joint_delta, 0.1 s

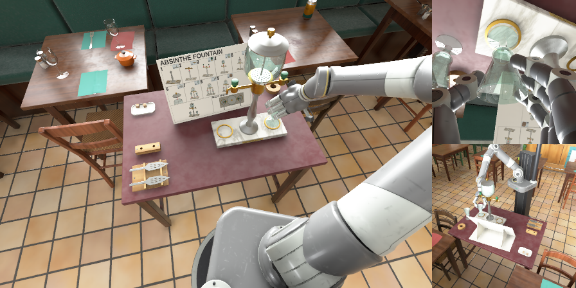R joints 49 43 51 113 -35 25 -124, 645 13 890, 34 31 -89, -65 76 2, 51, tips 0 -40 175, 30 17 178, 0 35 178, -30 29 178. Torso joints 732. Base. Camera 6 169 1585, 50 10 -86, 19 -98 0

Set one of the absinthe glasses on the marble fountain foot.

R494505491502497490505485t500517496i500490497m500490498r500489497 B500500500
